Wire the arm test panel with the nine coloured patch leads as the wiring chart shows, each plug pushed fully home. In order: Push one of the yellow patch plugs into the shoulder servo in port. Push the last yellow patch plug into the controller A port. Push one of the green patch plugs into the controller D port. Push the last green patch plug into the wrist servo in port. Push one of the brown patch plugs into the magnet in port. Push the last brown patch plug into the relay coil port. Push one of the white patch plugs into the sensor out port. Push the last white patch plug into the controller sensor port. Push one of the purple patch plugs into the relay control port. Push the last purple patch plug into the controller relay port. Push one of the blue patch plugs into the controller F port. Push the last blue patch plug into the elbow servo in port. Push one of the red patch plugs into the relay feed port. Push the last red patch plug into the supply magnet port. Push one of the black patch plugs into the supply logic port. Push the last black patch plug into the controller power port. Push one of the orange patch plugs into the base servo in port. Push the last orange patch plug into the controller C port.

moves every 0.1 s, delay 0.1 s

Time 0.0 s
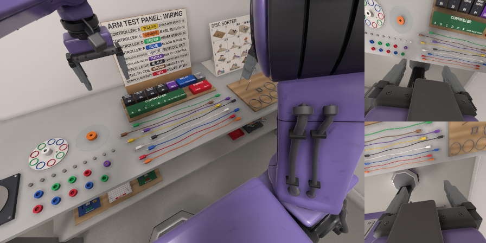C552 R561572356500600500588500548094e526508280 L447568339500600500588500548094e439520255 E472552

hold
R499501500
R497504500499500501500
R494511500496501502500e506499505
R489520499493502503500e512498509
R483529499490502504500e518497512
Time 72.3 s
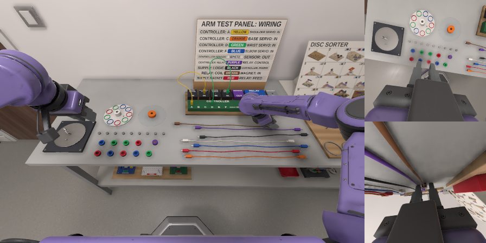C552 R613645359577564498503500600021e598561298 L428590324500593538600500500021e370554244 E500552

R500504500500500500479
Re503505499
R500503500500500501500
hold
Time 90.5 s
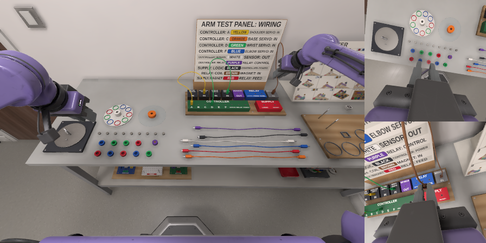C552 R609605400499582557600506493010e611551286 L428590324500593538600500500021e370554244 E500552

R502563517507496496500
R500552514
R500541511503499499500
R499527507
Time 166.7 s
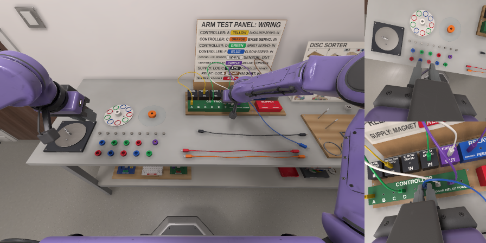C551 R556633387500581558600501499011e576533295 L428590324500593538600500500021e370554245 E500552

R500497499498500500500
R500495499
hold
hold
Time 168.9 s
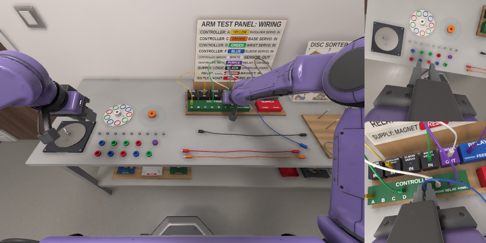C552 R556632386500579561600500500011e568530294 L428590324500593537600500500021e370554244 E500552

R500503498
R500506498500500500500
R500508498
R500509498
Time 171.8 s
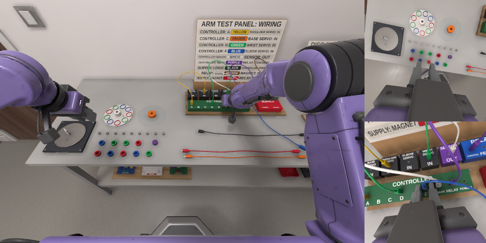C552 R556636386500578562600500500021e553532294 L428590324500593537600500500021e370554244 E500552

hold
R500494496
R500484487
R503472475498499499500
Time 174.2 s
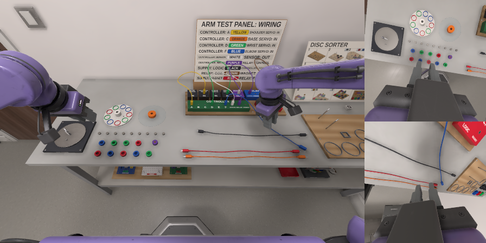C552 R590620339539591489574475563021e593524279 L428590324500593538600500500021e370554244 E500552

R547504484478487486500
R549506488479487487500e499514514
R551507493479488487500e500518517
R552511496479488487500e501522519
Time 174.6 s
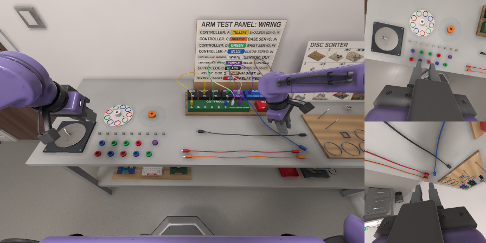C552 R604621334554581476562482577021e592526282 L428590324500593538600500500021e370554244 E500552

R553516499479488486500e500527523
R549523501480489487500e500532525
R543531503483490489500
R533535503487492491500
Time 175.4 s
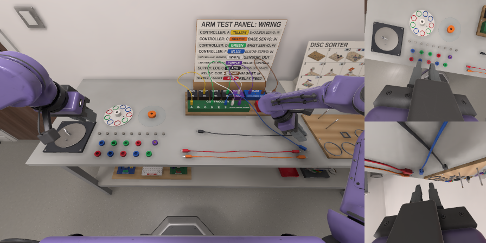C552 R628635334574557464544499590021e592544295 L428590324500593538600500500021e370554244 E500552

hold
hold
hold
hold
hold
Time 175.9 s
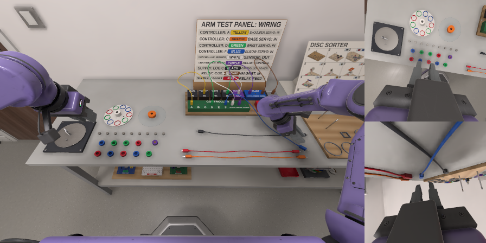C552 R628637334575557465543499590021e592545296 L428590324500593538600500500021e370554244 E500552

hold
R504503497500506500500
R508506493499512500500
R512511489499517500500
R513514487499519500500
R511517489499516500500
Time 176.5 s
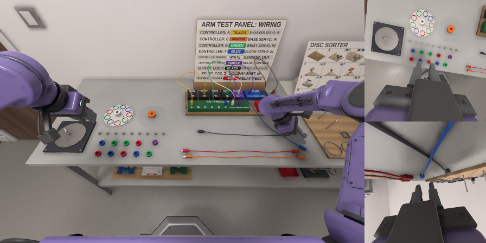C552 R630639333571556458551499586021e592548297 L428590324500593538600500500021e370554244 E500552

R508518492499512499500e503523506
R505517495
R502514498500503500500
R501509499
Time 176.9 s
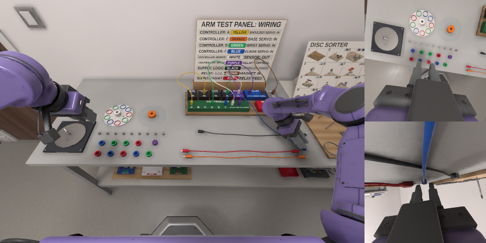C552 R633644330565556448563500578021e593554299 L428590324500593538600500500021e370554244 E500552

hold
hold
R500501500500500500479
hold
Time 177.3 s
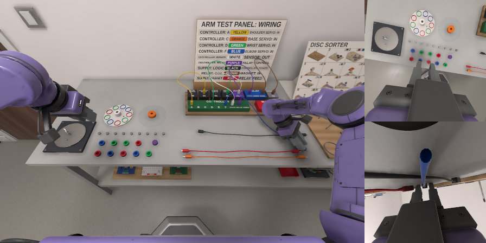C552 R633646330564556447563500577020e593556299 L428590324500593538600500500021e370554244 E500552

hold
R501501500
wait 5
R499487500501501500500
R496472499503501501500
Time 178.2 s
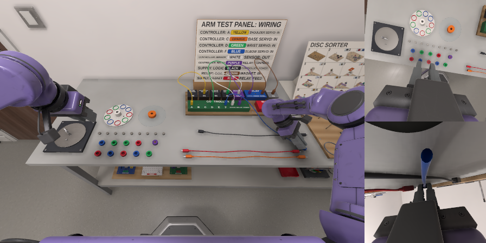C552 R633646330564556447564500577011e593556299 L428590324500593538600500500021e370554244 E500552

R489453499506503503500
R481440497509504504500e506447473
R473434496513507506500e506443467
R467432497515508507500e505442461
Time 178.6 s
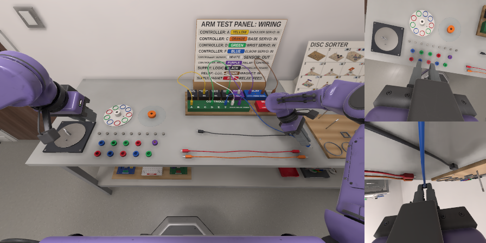C552 R630636329562560449565497576011e594546295 L428590324500593537600500500021e370554244 E500552

R462433497517509509500e502444457
R459434498519510510500e500449455
R455436499521511510500e499454454
R453438501522511511500
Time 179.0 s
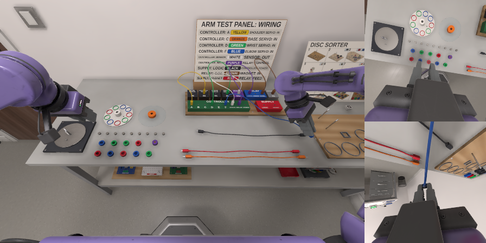C552 R620616329553573456571490570011e595529283 L428590324500593537600500500021e370554244 E500552

R451442502522511511500
R449447505522511511500
R448451508522511511500
R446455511523511511500e493480467
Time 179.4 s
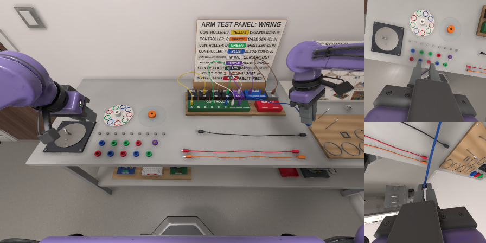C552 R606598329540586469580484558011e594518270 L428590324500593537600500500021e370554244 E500552

R445460514523511511500e494484472
R444465517523511512500
R443471520523511512500
R442476524523511512500
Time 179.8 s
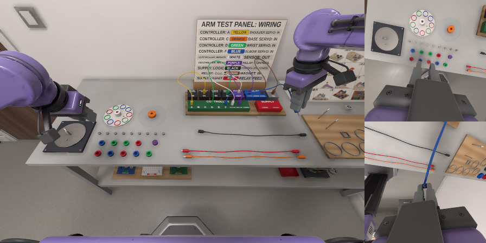C552 R590586333528595487587481545011e592512261 L428590324500593537600500500021e370554244 E500552

R440482528523511511500
R440489531523511511500e487494497
R441497534523511511500
R442506536524510512500
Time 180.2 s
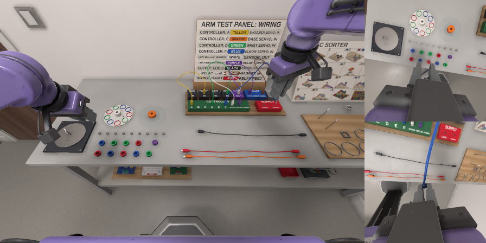C552 R573579340516598507594482530011e588509258 L428590324500593538600500500021e370554244 E500552

R445517538524510512500
R449529538524510511500
R456542538523510511500
R465554537521509510500
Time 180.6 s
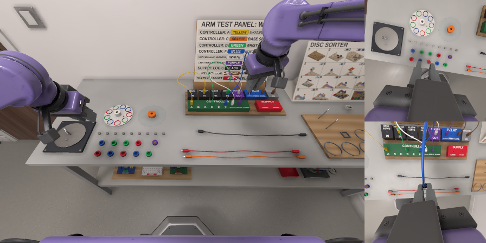C552 R556583351507595529598488515011e582508260 L428590324500593538600500500021e370554244 E500552

R476562538518508509500
R486566540515506508500
R493565544512505506500
R497561550510503505500e470531551
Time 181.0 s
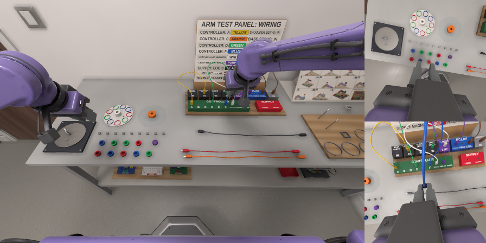C552 R547599362503589546600495504011e571509269 L428590324500593538600500500021e370554244 E500552

R499554557508502503500e479539554
R500548563506502502500
R501541567
R501536569503501501500
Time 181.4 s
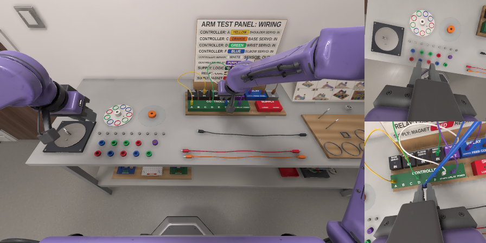C552 R546616378500584554600499501011e564519284 L428590324500593538600500500021e370554244 E500552

R501530565
R502526559
R502521548
R502517538
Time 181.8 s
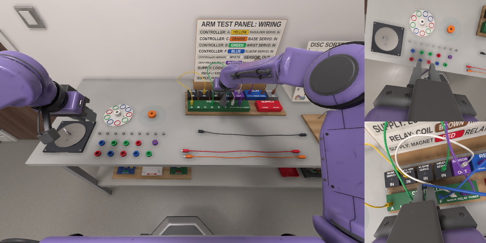C552 R546626398500583555600500500011e565536298 L428590324500593538600500500021e370554244 E500552

R502511525
hold
hold
hold
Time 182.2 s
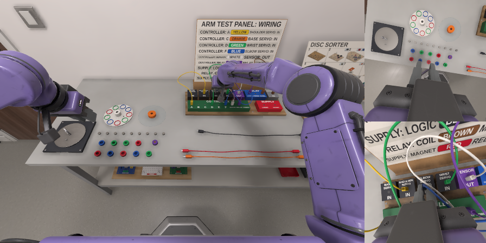C552 R546630407500583556600500500011e565548303 L428590324500593538600500500021e370554244 E500552

hold
hold
hold
hold
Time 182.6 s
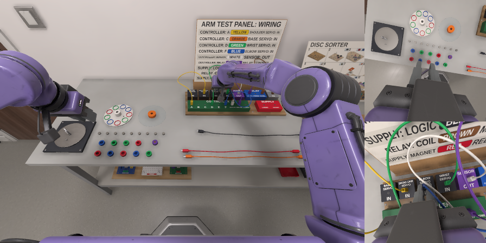C552 R546630408500583556600500500011e565548304 L428590324500593538600500500021e370554244 E500552

hold
hold
R500501500
R500503500
R500505500
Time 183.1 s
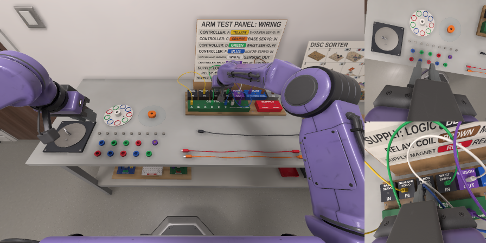C552 R546630408500583556600500500011e565548304 L428590324500593538600500500021e370554244 E500552

R500506500
R500507500
R500507500
R500507500
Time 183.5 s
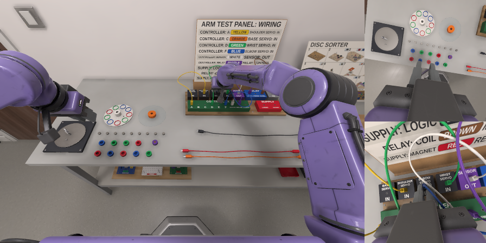C552 R546632408500583556600500500011e564549304 L428590324500593538600500500021e370554244 E500552

R500508500
R500509501
R500510501
R501511501
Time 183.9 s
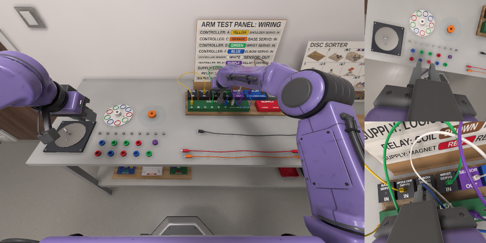C551 R546634408500583556600500500011e564550305 L428590324500593538600500500021e370554245 E500552

R501511501
R501512501
R501514501
R501516501
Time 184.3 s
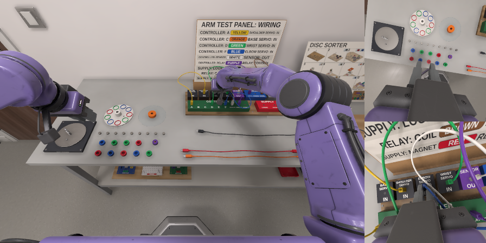C551 R546634409500582557600500500011e564551306 L428590324500593538600500500021e370554245 E500552

R501517501
R500516501
R501518501
R501520501
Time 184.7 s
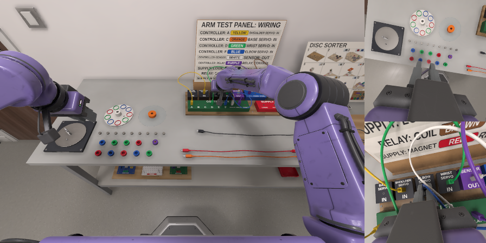C551 R546636409500582557600500500011e564552306 L428590324500593538600500500021e370554245 E500552

R501503503499500500500
R501503502
hold
hold
